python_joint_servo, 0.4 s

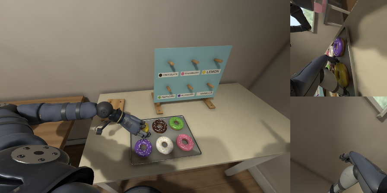R joints 50 67 -4 137 19 -102 138, 473 -429 471, 100 2 -1, 2 -100 -3, 96, tips 15 -12 123, 21 106 124, 4 106 125, -13 107 122, -28 104 102. L joints 34 78 -58 131 95 -32 -89, 393 179 24, 59 -22 -78, 35 94 0, 94, tips 15 7 124, 24 -101 125, 6 -101 125, -10 -40 66, -21 -39 60. Torso joints 593. Head 24 42. Camera 127 34 531, 68 30 -67, 41 -91 0
right.servo_j([0.878, 1.177, -0.077, 2.385, 0.340, -1.788, 2.403])
right.gripper.move(0.096)
right.move_thumb(0.015, -0.012, 0.123)
right.move_index(0.021, 0.106, 0.124)
right.move_middle(0.004, 0.106, 0.125)
right.move_ring(-0.013, 0.107, 0.122)
right.move_little(-0.028, 0.104, 0.102)
left.servo_j([0.595, 1.368, -1.016, 2.294, 1.652, -0.561, -1.557])
left.gripper.move(0.094)
left.move_thumb(0.015, 0.007, 0.124)
left.move_index(0.024, -0.101, 0.125)
left.move_middle(0.006, -0.101, 0.125)
left.move_ring(-0.010, -0.040, 0.066)
left.move_little(-0.021, -0.039, 0.060)
torso.move(0.593)
head.move(0.419, 0.735)

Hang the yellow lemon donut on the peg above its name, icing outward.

left.servo_j([0.596, 1.367, -1.017, 2.294, 1.649, -0.561, -1.556])
left.gripper.move(0.070)
left.move_thumb(0.015, -0.004, 0.124)
left.move_index(0.024, -0.088, 0.125)
left.move_middle(0.006, -0.088, 0.125)
left.move_little(-0.021, -0.039, 0.059)
head.move(0.416, 0.735)
